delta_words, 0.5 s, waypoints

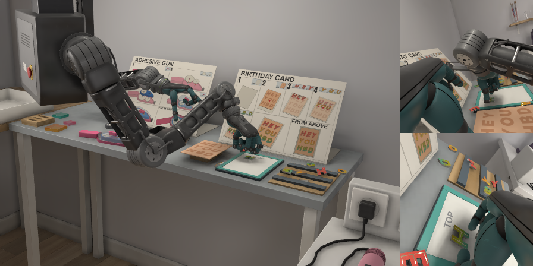R 177 550 1550, 0 100 0, 75 0 -66, 20, tips 17 22 106, 17 71 107, 6 43 74, -10 40 66. L -24 439 1680, 40 78 -47, -85 51 12, 72, tips 15 12 123, 15 -106 124, 6 -44 75, -10 -40 66. Base. Camera 1435, 1 30 96, 100 -3 0

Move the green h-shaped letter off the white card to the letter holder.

R right 11 down 15 near 4 tipaway 0 open 1t500500500i500501500m500500500r500500500 L right 0 close 1t500500500i500500500m500501500r500500500
